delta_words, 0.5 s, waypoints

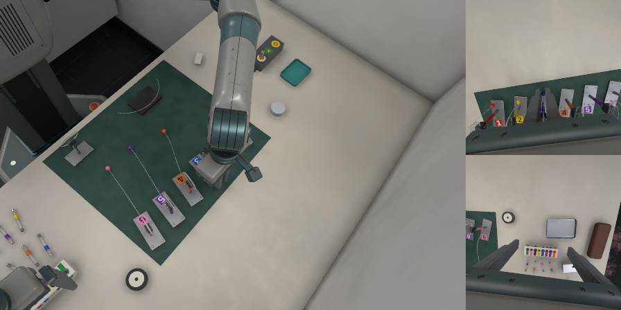R -285 720 9, 0 100 0, -69 0 -72, 128. L 44 830 316, 0 100 -1, -63 -1 -77, 11. Camera 869, 8 90 42, 100 -9 0

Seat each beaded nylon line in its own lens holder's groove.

R right 0 tipaway 0 L right 0 tipaway 0 open 15
